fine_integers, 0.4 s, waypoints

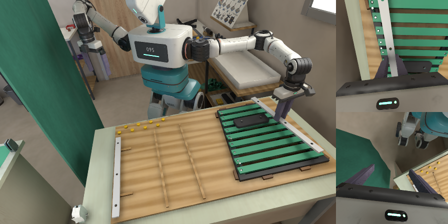R 310 -249 266, 0 0 -100, 0 100 0, 128. L 129 668 94, 0 -1 -100, 76 -65 0, 25. Base. Camera 929 592 724, -64 -43 -64, -49 87 -10
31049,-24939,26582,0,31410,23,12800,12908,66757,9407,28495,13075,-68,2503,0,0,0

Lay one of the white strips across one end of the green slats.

31049,-24978,26616,4,31412,26,12800,12212,67606,7060,28566,13121,-60,7,-1,8,0
